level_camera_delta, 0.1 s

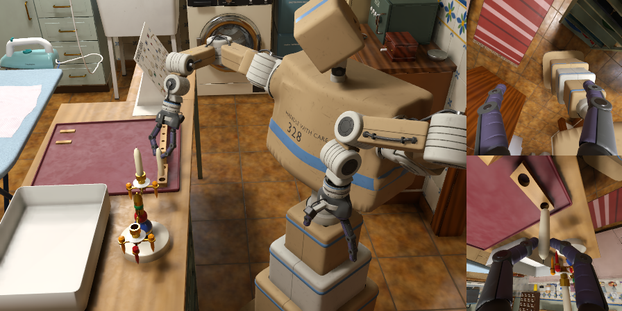R -260 958 1358, -28 86 -42, 84 0 -55, 15, tips 0 -16 146, 0 15 146. L 219 853 849, 0 100 0, -62 0 79, 126, tips 0 75 146, 0 -74 147. Base. Camera 1894, -1 58 81, 100 1 0

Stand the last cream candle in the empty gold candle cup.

R505458476500501500486t500515494i500479491 L500500500 B500500500
